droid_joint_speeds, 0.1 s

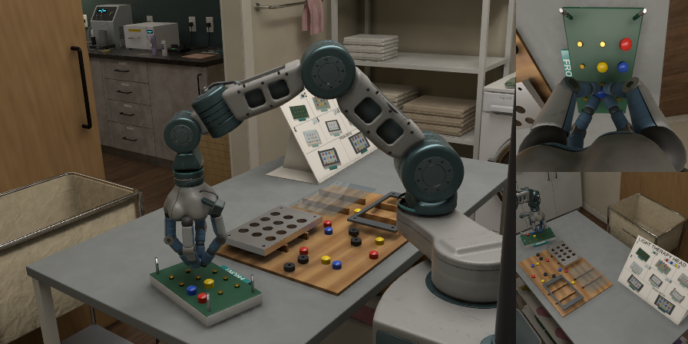R joints 36 -72 36 82 -1 62 5, 557 170 77, -1 0 -100, 85 53 -1, 14, tips 0 -17 157, 16 0 157, 0 16 158, -17 0 157. Torso joints 583. Base. Camera -275 959 634, 61 -73 -32, -78 -63 -5

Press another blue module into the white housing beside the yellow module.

[-0.04, 0.04, 0.12, 0.00, 0.00, -0.11, 0.00, 1.00, 0.000, 0.000, 0.000, 0.000, 0.000, 0.000, 0.000, 0.000, 0.000, 0.000, 0.000, 0.000, 0.001, 0.000, 0.000, 0.00]
